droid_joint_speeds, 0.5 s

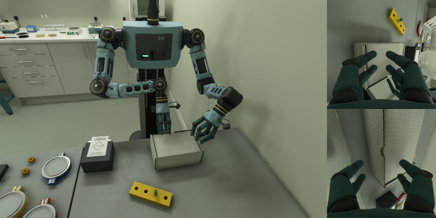R joints 44 15 -75 108 12 -94 75, 460 15 891, 58 1 -82, 82 2 58, 76, tips 18 -46 131, 19 46 132, -19 46 131, -19 -47 132. L joints 28 13 -4 89 52 -93 111, 564 150 937, 26 -61 -75, 3 -77 64, 19, tips 18 17 131, 19 -18 131, -19 -18 131, -19 18 131. Torso joints 730. Base. Camera 1041 -94 1469, -78 14 -60, 15 99 4

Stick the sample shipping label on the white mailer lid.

[-0.27, 1.07, -0.27, 0.54, -0.93, 0.60, 0.51, 0.70, 0.000, 0.038, 0.000, 0.000, -0.033, 0.000, 0.000, -0.035, 0.000, 0.000, 0.033, 0.000, 0.17, -0.05, -0.03, -0.23, 0.05, -0.09, 0.04, 0.97, 0.000, -0.008, -0.002, 0.000, 0.013, -0.004, 0.000, 0.014, -0.004, 0.000, -0.014, -0.004, 0.001, 0.000, 0.000, 0.000]
